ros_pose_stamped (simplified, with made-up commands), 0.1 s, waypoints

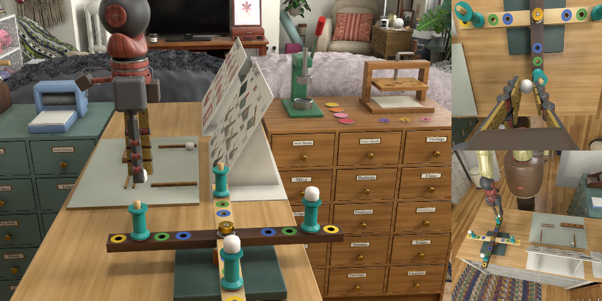R 527 -103 208, 1 1 -100, 2 -100 -1, 24. Base. Camera 659 -956 574, 3 93 -37, 100 -4 -1
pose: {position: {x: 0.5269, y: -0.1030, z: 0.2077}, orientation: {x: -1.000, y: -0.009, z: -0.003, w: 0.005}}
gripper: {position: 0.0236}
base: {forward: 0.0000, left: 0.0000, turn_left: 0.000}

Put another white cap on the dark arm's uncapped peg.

pose: {position: {x: 0.5251, y: -0.1406, z: 0.1956}, orientation: {x: -1.000, y: -0.013, z: 0.001, w: 0.000}}
gripper: {position: 0.0133}
base: {forward: -0.0001, left: 0.0000, turn_left: 0.000}
